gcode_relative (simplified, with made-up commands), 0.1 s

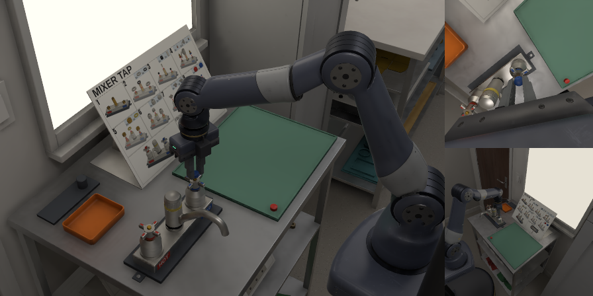R 523 214 999, 0 0 -100, -21 -98 0, 18. Base. Camera -145 928 1917, 48 -59 -65, -77 -64 1

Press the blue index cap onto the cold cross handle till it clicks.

G91 G1 X0.0 Y0.0 Z-2.0 A0.0 B0.0 C0.0 S0.0
